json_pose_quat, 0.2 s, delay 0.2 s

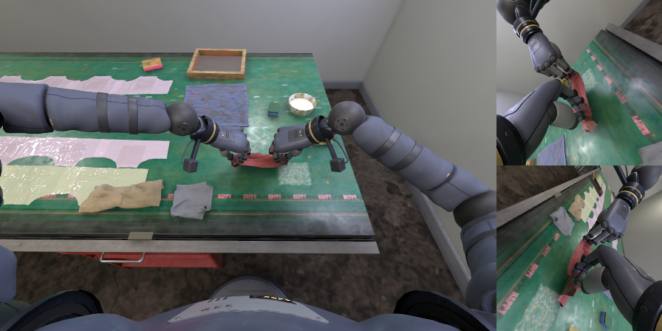R 494 -102 1006, 24 3 -97, 3 100 4, 0, tips 16 41 123, 24 55 126, 6 52 125, -11 43 56, -22 42 51. L 495 35 1006, 24 -4 -97, -3 100 -5, 0, tips 17 -40 123, 24 -55 126, 7 -53 125, -10 -43 56, -22 -42 51. Base. Head 0 55. Camera 122 0 1498, 57 0 -82, 0 -100 0
{"right": {"position": [0.494, -0.102, 1.006], "rotation": [0.118, 0.015, 0.993, 0.019], "gripper": 0.000, "thumb": [0.016, 0.041, 0.123], "index": [0.024, 0.055, 0.126], "middle": [0.006, 0.052, 0.125], "ring": [-0.011, 0.043, 0.056], "little": [-0.022, 0.042, 0.051]}, "left": {"position": [0.495, 0.035, 1.006], "rotation": [0.120, -0.018, 0.992, -0.021], "gripper": 0.000, "thumb": [0.017, -0.040, 0.123], "index": [0.024, -0.055, 0.126], "middle": [0.007, -0.053, 0.125], "ring": [-0.010, -0.043, 0.056], "little": [-0.022, -0.042, 0.051]}, "base": [0.000, 0.000, 0.000], "head": [0.001, 0.960]}

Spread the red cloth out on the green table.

{"right": {"position": [0.466, -0.102, 0.976], "rotation": [0.099, 0.016, 0.995, 0.018], "thumb": [0.017, 0.059, 0.116], "index": [0.021, 0.044, 0.121], "middle": [0.005, 0.043, 0.120], "little": [-0.021, 0.041, 0.052]}, "left": {"position": [0.466, 0.035, 0.976], "rotation": [0.099, -0.015, 0.995, -0.021], "thumb": [0.017, -0.056, 0.116], "index": [0.021, -0.043, 0.121], "middle": [0.006, -0.044, 0.120]}}
